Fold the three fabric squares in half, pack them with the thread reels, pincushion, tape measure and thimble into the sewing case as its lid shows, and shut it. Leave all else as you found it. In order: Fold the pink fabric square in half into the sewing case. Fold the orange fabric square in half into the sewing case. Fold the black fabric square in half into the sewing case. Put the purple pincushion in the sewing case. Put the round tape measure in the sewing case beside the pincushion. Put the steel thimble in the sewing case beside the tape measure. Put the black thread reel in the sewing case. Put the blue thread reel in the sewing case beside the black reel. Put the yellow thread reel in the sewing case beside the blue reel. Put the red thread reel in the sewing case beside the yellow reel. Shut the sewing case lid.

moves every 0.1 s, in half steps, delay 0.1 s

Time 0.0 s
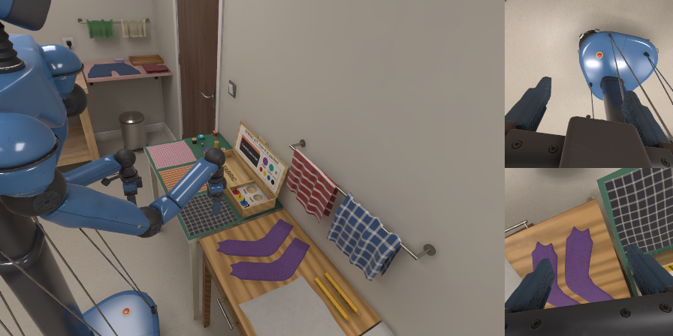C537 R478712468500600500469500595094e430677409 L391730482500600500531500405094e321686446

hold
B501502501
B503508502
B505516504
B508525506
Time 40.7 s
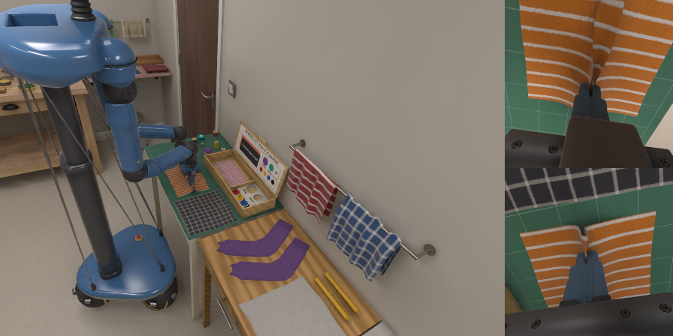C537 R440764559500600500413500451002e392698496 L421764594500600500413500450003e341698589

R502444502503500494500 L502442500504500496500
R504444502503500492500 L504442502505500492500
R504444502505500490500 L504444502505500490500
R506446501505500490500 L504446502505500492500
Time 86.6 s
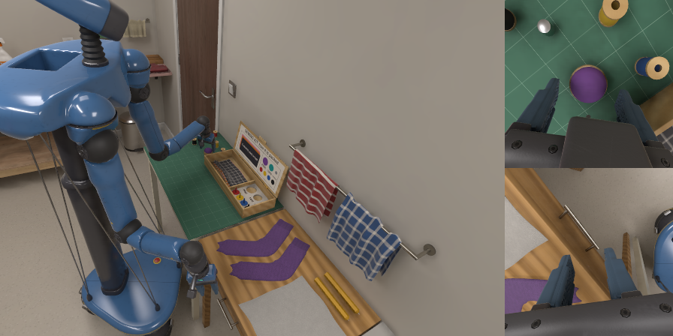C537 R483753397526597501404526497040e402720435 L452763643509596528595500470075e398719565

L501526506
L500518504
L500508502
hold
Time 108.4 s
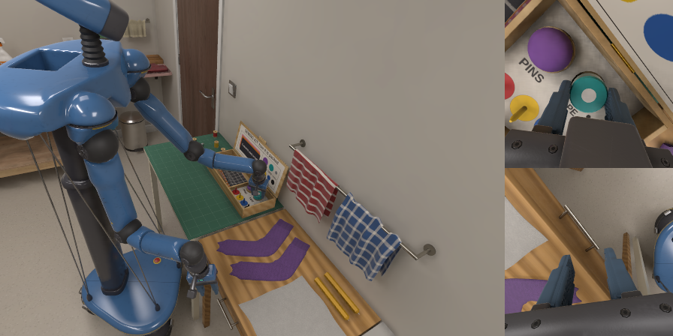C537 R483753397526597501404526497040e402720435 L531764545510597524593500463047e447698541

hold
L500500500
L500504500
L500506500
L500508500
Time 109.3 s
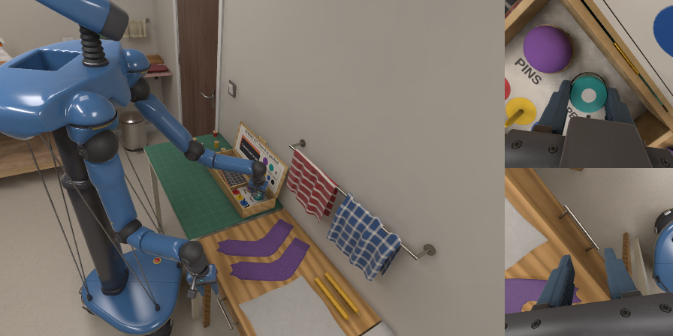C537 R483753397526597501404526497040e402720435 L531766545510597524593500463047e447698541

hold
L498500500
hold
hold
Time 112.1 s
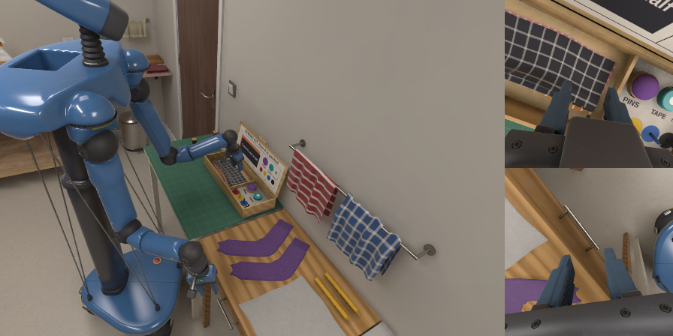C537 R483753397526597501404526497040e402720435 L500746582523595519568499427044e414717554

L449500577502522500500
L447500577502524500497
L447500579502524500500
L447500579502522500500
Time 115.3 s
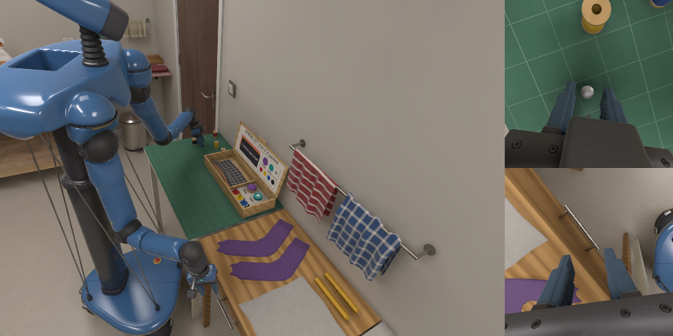C537 R483753397526597501404526497040e402720435 L440769665534594500501500400035e398712589

hold
L500502500
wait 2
L500500500500500500496
hold
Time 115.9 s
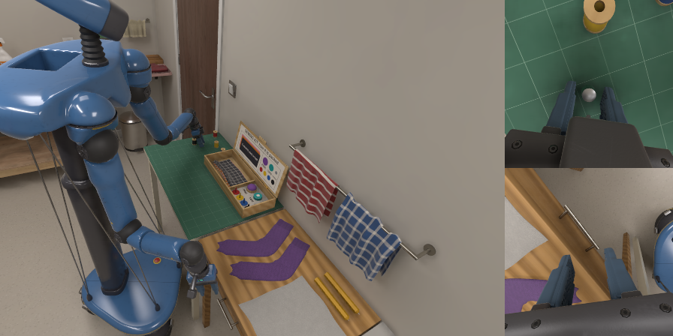C537 R483753397526597501404526497040e402720435 L441770666534594500501500400035e398711589

L500498500500500500496
L500498500500500500496
L500500498500500500496
hold
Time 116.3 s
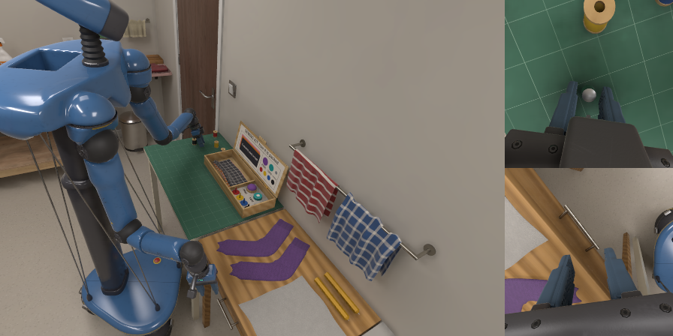C537 R483753397526597501404526497040e402720435 L441770666534594500501500400031e398711589

L500500500500500500496
L500498502500500500496
L500498500500500500496
L500500500500500500496
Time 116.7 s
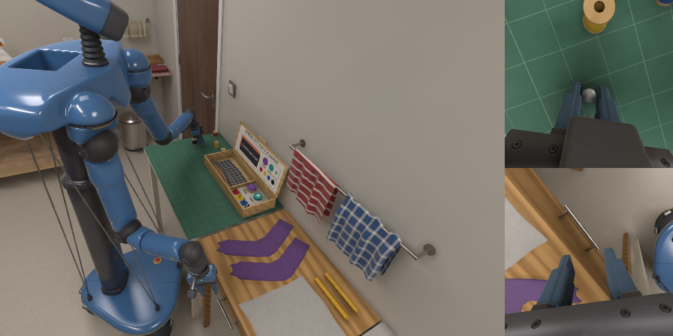C537 R483753397526597501404526497040e402720435 L441770666534594500501500400021e398711589

L500500500500500500496
L498500500500500500496
hold
L500500500500500500496
L500500500500500500505
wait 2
L500480500
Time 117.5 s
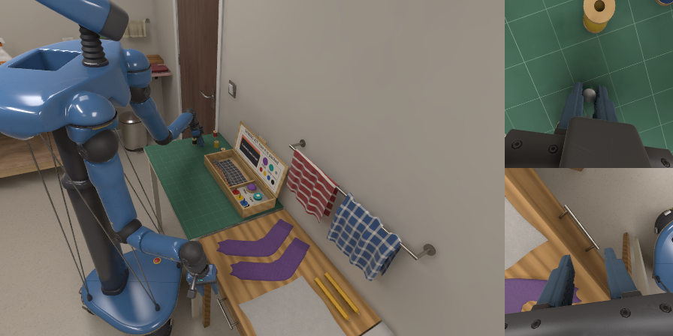C537 R483753397526597501404526497040e402720435 L441770666534594500501500400019e398711589

L502458498
L502442496
L505434490500502498500
L517436470500508498500
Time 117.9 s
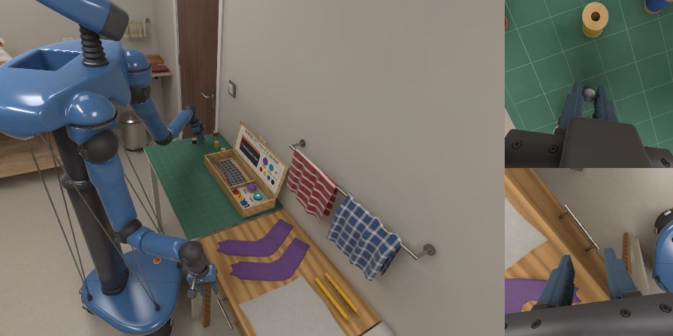C537 R483753397526597501404526497040e402720435 L441762665534594500501500400018e398712589

L532442449500514500500
L542456432500514500500
L547472424498514500500
L547488424498512500500
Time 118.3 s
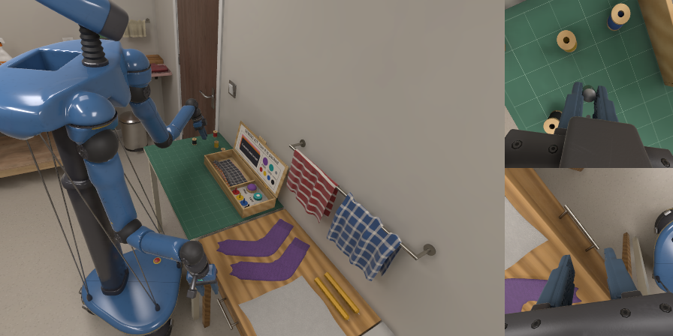C537 R483753397526597501404526497040e402720435 L447750655534594498493501400018e399714584

L546496428500510500500
L546500428500510500500
L548500427498510498500
L550500427498510498500
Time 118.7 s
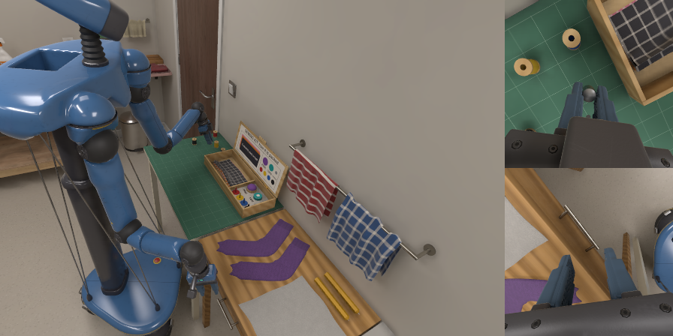C537 R483753397526597501404526497040e402720435 L458748639533594495485501401018e401717575

L550500427500510500500
L550500425500510500500
L552500425498510500500
L554500425498510498500
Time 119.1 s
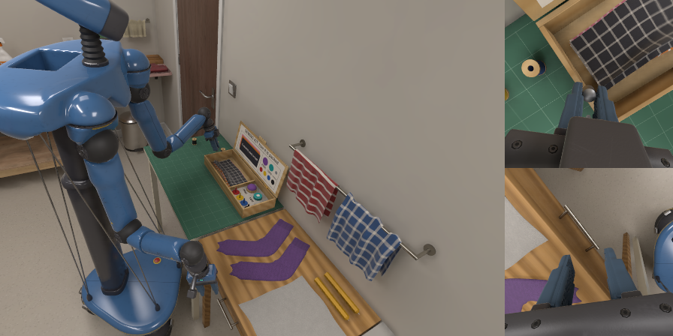C537 R483753397526597501404526497040e402720435 L469748622533594493477500403018e401718568

L552500425500510498500
L552498425500510500500
L554498425500510500500
L556500425500510498500
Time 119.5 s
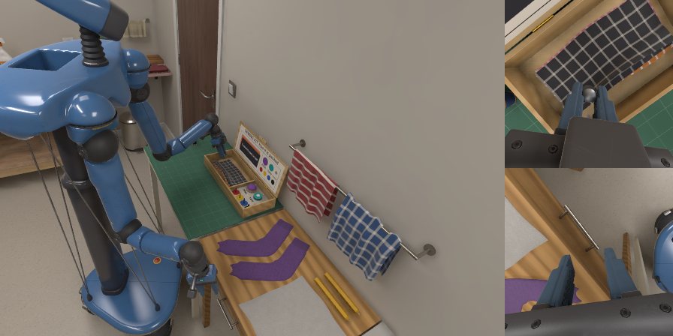C537 R483753397526597501404526497040e402720435 L479748607533594490471500404018e403719563

L556500425498510498500
L556498425498510500500
L556498425500510500500
L554500427500510500500
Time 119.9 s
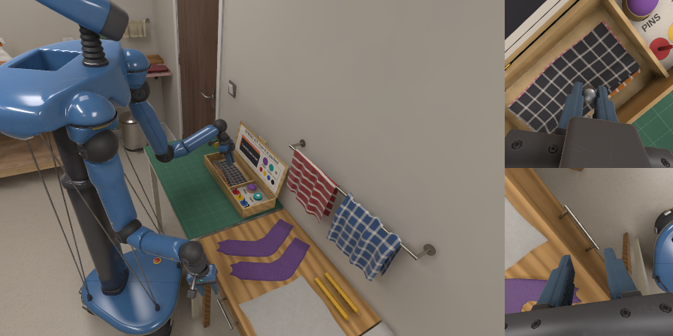C537 R483753397526597501404526497040e402720435 L492748591532594488464500407018e408718561

L554500427500510498500
L554500427500508498500
L556498429500508500500
L554498429498510500500
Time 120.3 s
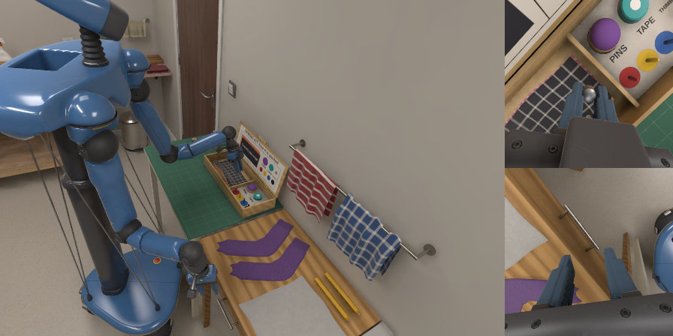C537 R483753397526597501404526497040e402720435 L505749572531594485456501410018e414717558

L554500429498510500500
L554500431500510498500
L552500431500510498500
L550508433500508500500
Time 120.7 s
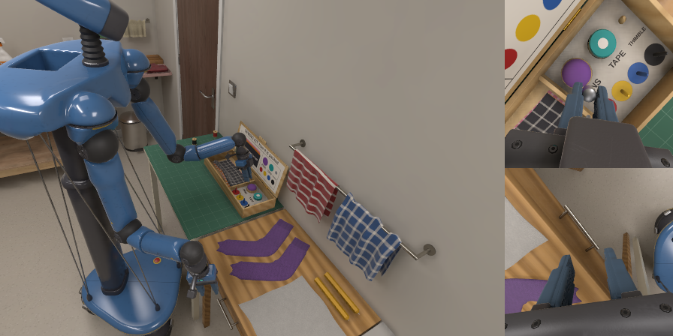C537 R483753397526597501404526497040e402720435 L518749556529594483449500414018e424713555

L551518437500508500500
L549528441500508500500
L546532448500506498500
L536528459500504498500
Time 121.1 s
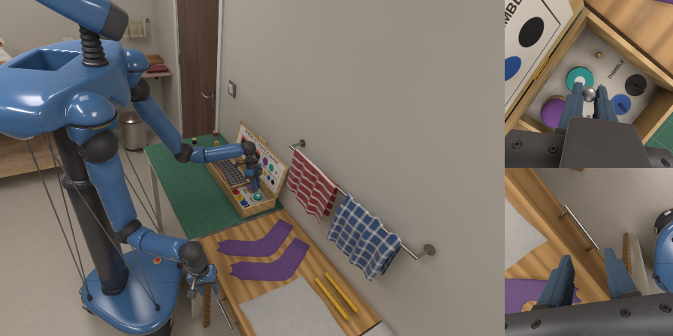C537 R483753397526597501404526497040e402720435 L529753542528594481444500417018e434708551

L526520472500504500500
L513508485
L502502496
hold
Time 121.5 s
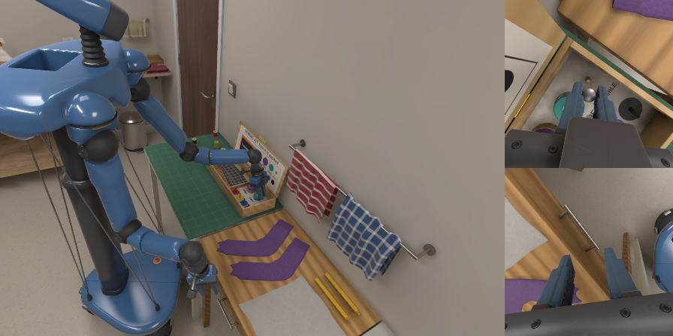C537 R483753397526597501404526497040e402720435 L535757535527594481442500419018e439704548

hold
hold
hold
L504500498
L508502495
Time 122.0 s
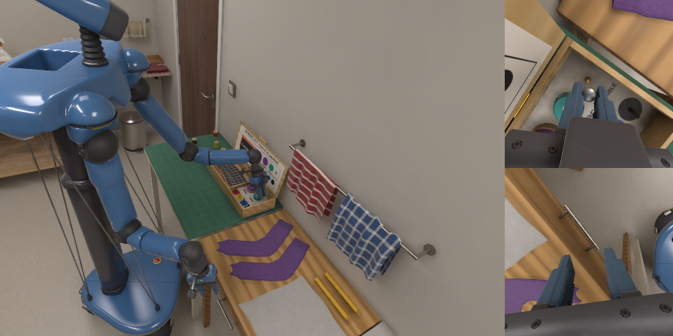C537 R483753397526597501404526497040e402720435 L535758535528594480442500419018e439704548

L509506493
L511510493
L508512495
L504512498
